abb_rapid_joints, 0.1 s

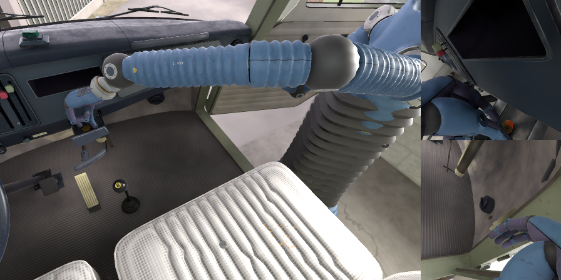R joints 23 7 -23 117 1 -101 24, 664 -82 -7, 0 0 -100, 100 0 0, 116, tips 15 -27 139, 23 111 142, 6 111 142, -11 111 137. L joints -64 140 36 53 99 -33 41, 1002 652 213, 16 7 -98, -90 -40 -17, 12, tips 16 -22 144, 15 -63 143, 6 -34 79, -9 -32 68. Torso joints 425. Camera 552 1073 752, 10 -66 -74, -96 -25 9
T_ROB_R: MoveAbsJ [23.5,6.8,-23.2,116.5,0.6,-100.8,24.3], vmax, fine, tool0;
T_ROB_R: g_MoveTo 116.2;
T_ROB_R: Set_thumb [15.0,-27.0,138.7];
T_ROB_R: Set_index [23.1,110.7,142.2];
T_ROB_R: Set_middle [6.1,111.0,142.1];
T_ROB_R: Set_ring [-10.6,111.5,137.5];
T_ROB_L: MoveAbsJ [-64.2,140.2,35.5,52.8,99.3,-33.3,41.1], vmax, fine, tool0;
T_ROB_L: g_MoveTo 11.9;
T_ROB_L: Set_thumb [15.9,-21.5,144.4];
T_ROB_L: Set_index [15.2,-62.6,142.5];
T_ROB_L: Set_middle [5.8,-34.3,78.9];
T_ROB_L: Set_ring [-8.6,-31.8,68.1];
Set_torso [424.8];

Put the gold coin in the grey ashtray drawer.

T_ROB_R: MoveAbsJ [23.5,6.8,-23.2,116.6,0.6,-100.8,24.3], vmax, fine, tool0;
T_ROB_L: MoveAbsJ [-62.3,140.1,36.5,52.5,100.3,-35.7,39.1], vmax, fine, tool0;
T_ROB_L: g_MoveTo 10.0;
T_ROB_L: Set_thumb [14.9,-20.5,143.5];
T_ROB_L: Set_index [15.1,-62.2,142.5];
T_ROB_L: Set_middle [5.8,-34.3,80.9];
T_ROB_L: Set_ring [-8.6,-31.8,69.1];
